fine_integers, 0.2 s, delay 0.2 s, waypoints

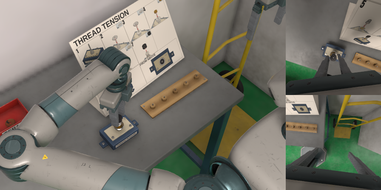R 439 -380 240, 0 0 -100, 0 -100 0, 128. L 502 182 102, 0 1 -100, 53 -85 0, 36. Base. Camera -94 526 1097, 49 -37 -79, -59 -81 1
43864,-38046,24028,-31413,18,35,12800,50223,18217,10203,-30140,-8684,-43,3622,0,0,0

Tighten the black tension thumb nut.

43894,-38053,24056,-31420,18,19,12800,50240,18159,10257,-30335,-7942,-43,22,13,-13,-3
